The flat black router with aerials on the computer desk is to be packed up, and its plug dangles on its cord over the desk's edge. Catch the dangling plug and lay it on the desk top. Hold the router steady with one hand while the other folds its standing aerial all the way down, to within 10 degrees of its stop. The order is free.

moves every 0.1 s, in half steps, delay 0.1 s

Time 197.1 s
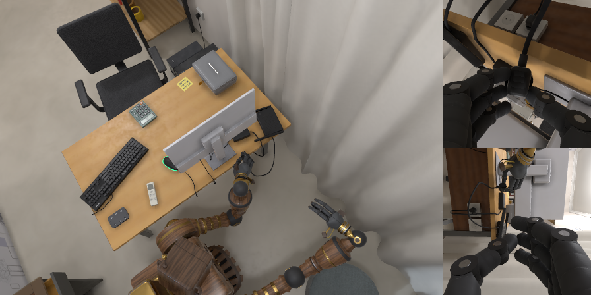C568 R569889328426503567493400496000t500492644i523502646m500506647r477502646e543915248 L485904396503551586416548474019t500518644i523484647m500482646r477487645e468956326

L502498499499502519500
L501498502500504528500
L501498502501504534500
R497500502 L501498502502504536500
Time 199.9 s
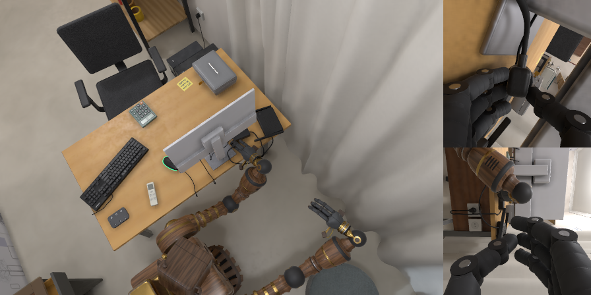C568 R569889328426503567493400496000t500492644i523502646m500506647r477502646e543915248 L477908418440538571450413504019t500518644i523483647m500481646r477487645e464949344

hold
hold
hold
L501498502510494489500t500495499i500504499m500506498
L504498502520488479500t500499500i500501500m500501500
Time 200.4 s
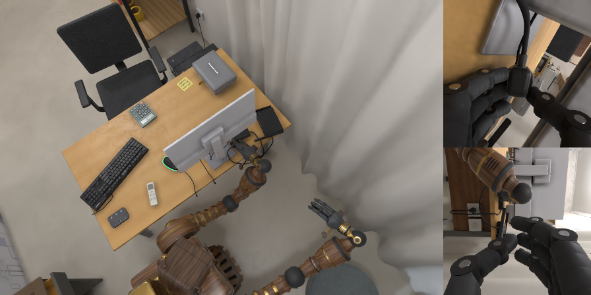C568 R569889328426502567493400496000t500492644i523502646m500506647r477502646e543916248 L477908419440538570450414503019t500518644i523483647m500481646r477487645e464948344

L504496502521488476500t500501500i500499500m500499500r500499500
L504496502521488476500t500502500i500497500m500497500r500497500
L502498503523486475500t500504500i500496500m500496500r500495500
L503498505522486474500t500507500i500493500m500494500r500491501
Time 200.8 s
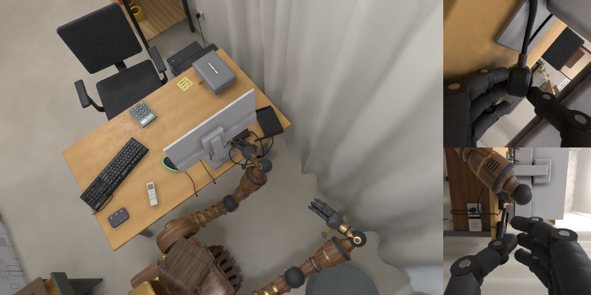C568 R569889328426502567493400496000t500492644i523502646m500506647r477502646e543916248 L478908419440537570435425484024t500520645i523481647m500479647r477485645e464947344

L505496504520488475500t500513500i500487500m500489500r500485501
L504496502521488476500m500491500r500486501
L504498502521488476500
L504500502521488476500
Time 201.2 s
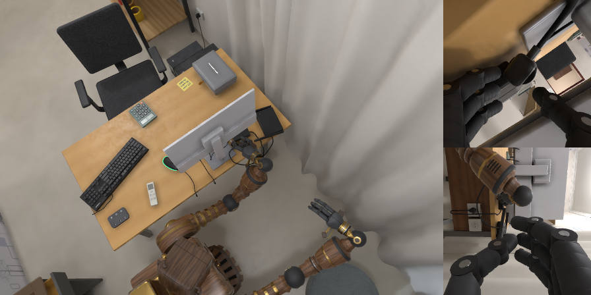C568 R569889328426502567493400496000t500492644i523502646m500506647r477502646e543915248 L479907420440537570425443466044t500531645i523470647m500469647r477472646e465946345

L504502502522486474500
L504502502521488476500
L502500503511494487500
L501500502502498496500i500500499
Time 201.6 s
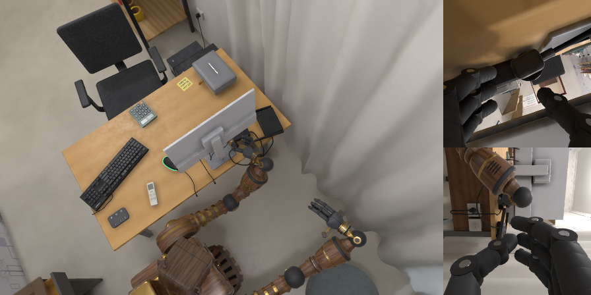C568 R569889328426502567493400496000t500492644i523502646m500506647r477502646e543915248 L480908421440537571421463452048t500533645i523467647m500468647r477469646e465946345

hold
L499500498
L501498497
L506490490
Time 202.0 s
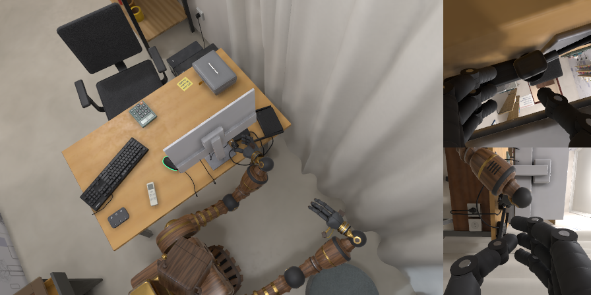C568 R569889328426503567493400496000t500492644i523502646m500506647r477502646e543915248 L480908421440538570421464451048t500533645i523468646m500468647r477469646e465946345

L510480481
L514468469502506499500
L517460458502512496500
L520452447503518494500
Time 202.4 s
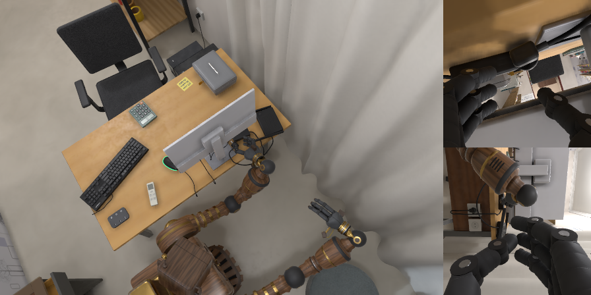C568 R569889328426502567493400496000t500492644i523502646m500506647r477502646e543915248 L483901414444538573418465455048t500534645i523468646m500468647r477469646e469944340

L519448441505524493500
L513454446505528488500
L508464458504528486500
L509470464502528487500
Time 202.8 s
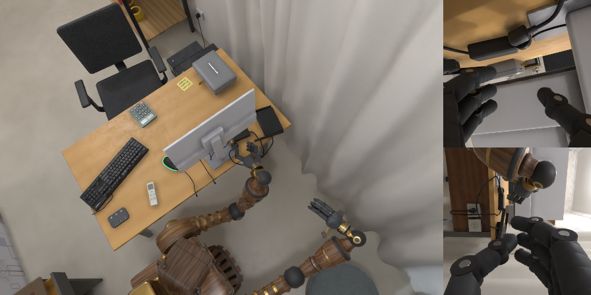C568 R569889328426502567493400496000t500492644i523502646m500506647r477502646e543916248 L487892403463539584408474472048t500534645i523468646m500468647r477469646e473943330

L509472464502526487500
L506474466504524486500
L503476473502522487500
L502482480501518490500
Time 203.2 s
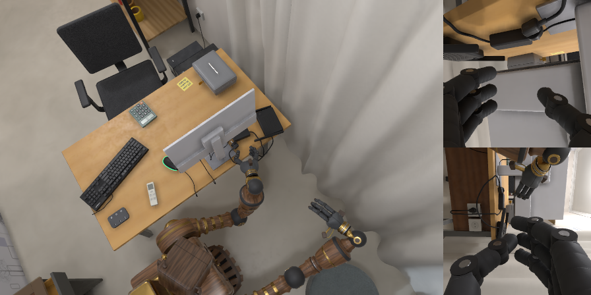C568 R569889328426502567493400496000t500492644i523502646m500506647r477502646e543915248 L489886396484541590402484490048t500534645i523468646m500468647r477469646e476943323

L503486485500512493500
L499492491500506496500
hold
hold
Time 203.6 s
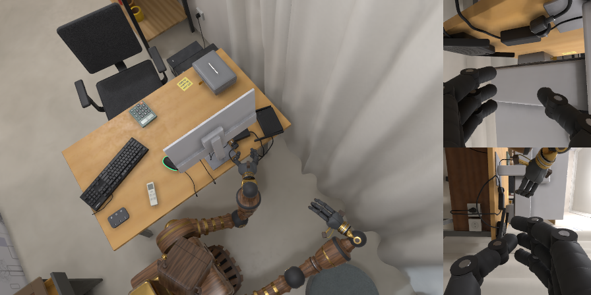C568 R569889328426502567493400496000t500492644i523502646m500506647r477502646e543916248 L489884394491541591401488496048t500534645i523468646m500468647r477469646e477942322

hold
hold
hold
hold
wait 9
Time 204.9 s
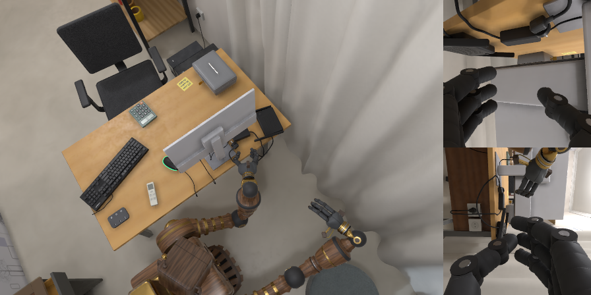C568 R569889328426502567493400496000t500492644i523502646m500506647r477502646e543916249 L489884394491541591401487496048t500534645i523468646m500468647r477469646e477942322

hold
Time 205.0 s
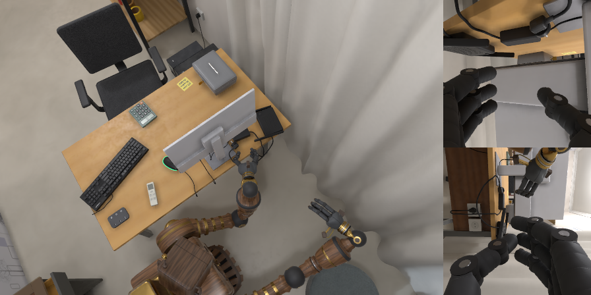C568 R569889329426502567493400496000t500492644i523502646m500506647r477502646e543916248 L489884394491541591401487496048t500534645i523468646m500468647r477469646e477942322

hold
hold
R499500503
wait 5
L501498497
hold
hold
R500498500 L500500500
hold
hold
R500500500
done
